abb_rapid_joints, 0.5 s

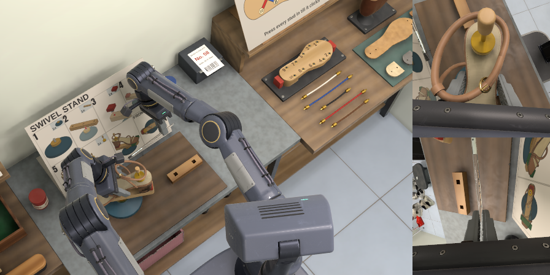R joints 3 80 19 25 -37 103 -84, 609 -195 929, -40 -3 -92, 91 5 -40, 4. L joints -11 60 -5 73 16 59 65, 529 11 927, -22 -45 -86, -90 43 0, 50. Torso joints 589. Base. Camera -161 325 2590, 35 -32 -88, -62 -78 4
T_ROB_R: MoveAbsJ [2.7,79.6,18.9,24.6,-37.5,103.2,-83.8], vmax, fine, tool0;
T_ROB_R: g_MoveTo 4.2;
T_ROB_L: MoveAbsJ [-11.5,60.5,-5.1,73.2,16.1,58.9,65.1], vmax, fine, tool0;
T_ROB_L: g_MoveTo 50.1;
Set_torso [588.7];
Set_base [0.0,0.0,0.0];

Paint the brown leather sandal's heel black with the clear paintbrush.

T_ROB_R: MoveAbsJ [2.7,80.1,19.0,23.6,-37.3,103.8,-84.0], vmax, fine, tool0;
T_ROB_R: g_MoveTo 0.0;
T_ROB_L: MoveAbsJ [-11.5,60.6,-5.2,73.1,16.0,58.9,65.2], vmax, fine, tool0;
T_ROB_L: g_MoveTo 32.8;
Set_base [0.1,-0.1,0.0];
